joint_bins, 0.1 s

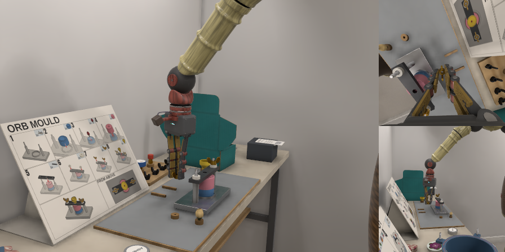R joints -16 55 25 60 -1 39 100, 725 196 907, 2 0 -100, 99 11 1, 16. Torso joints 417. Camera -197 811 1259, 80 -57 -19, -57 -82 4

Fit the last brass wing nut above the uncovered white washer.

127 117 131 138 128 126 129 16 128
